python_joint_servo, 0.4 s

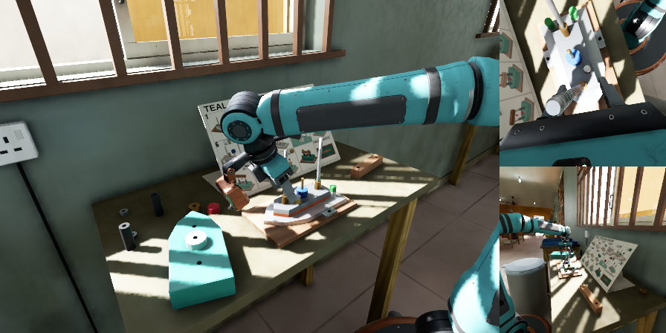R joints -48 -10 109 -18 99 -44, 398 270 87, 1 -43 -90, -100 -3 0, 60. Camera -101 584 448, 82 -37 -44, -43 -90 -5
arm.servo_j([-0.831, -0.170, 1.894, -0.307, 1.736, -0.769])
arm.gripper.move(0.060)

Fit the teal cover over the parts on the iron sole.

arm.servo_j([-0.856, -0.104, 1.663, -0.089, 1.824, -0.334])
